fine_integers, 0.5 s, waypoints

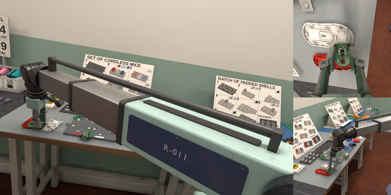R 692 -537 837, 3 -21 -98, 6 98 -21, 28. Camera 290 207 1275, -2 -94 -33, -99 -3 16
69219,-53737,83700,907,30896,-3256,2755

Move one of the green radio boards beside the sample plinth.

69202,-53759,83390,916,30892,-3233,655
